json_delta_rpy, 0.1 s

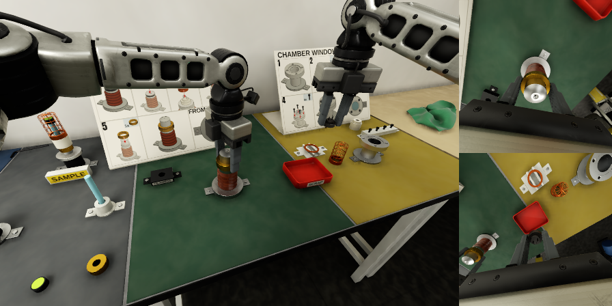R 564 -196 179, -1 0 -100, 0 -100 0, 27. L 499 42 94, 0 0 -100, -79 -61 0, 53. Base. Head 5 37. Camera 127 7 394, 80 6 -60, 8 -100 0

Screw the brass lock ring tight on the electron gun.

{"right": {"grip": 0.19}, "left": {"rotation": {"roll": 0.0, "pitch": 0.0, "yaw": -11.6}, "grip": 0.38}}
